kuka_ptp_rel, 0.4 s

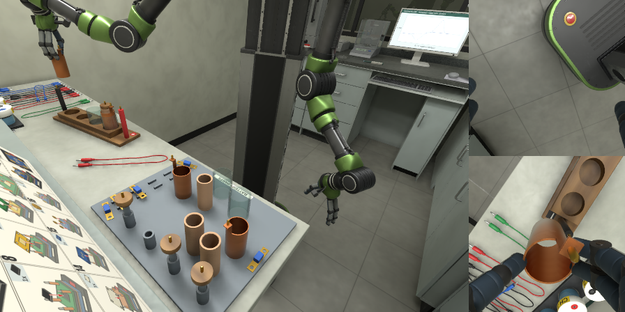R joints 71 37 81 -40 -107 -113, 213 -798 1102, 3 1 -100, 90 44 3, 40, tips 0 -28 145, 12 28 146, -12 29 146. L joints 46 -12 69 -1 -106 0, 166 314 674, -11 -10 -99, -69 -71 15, 126, tips 0 75 145, 12 -74 147, -12 -74 147. Torso joints 733. Base. Camera 915 204 1337, -79 -26 -56, -35 93 6

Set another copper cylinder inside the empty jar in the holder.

R: PTP_REL {A1 -0.25, A2 -0.58, A3 1.67, A4 -0.35, A5 -0.75, A6 -0.44}
R: GRIP(24.8)
L: PTP_REL {A1 0.58, A2 0.63, A3 -0.92, A4 -0.34, A5 0.09, A6 -0.60}
SET_base({forward 20.2, left 55.4, turn_left 0.00})
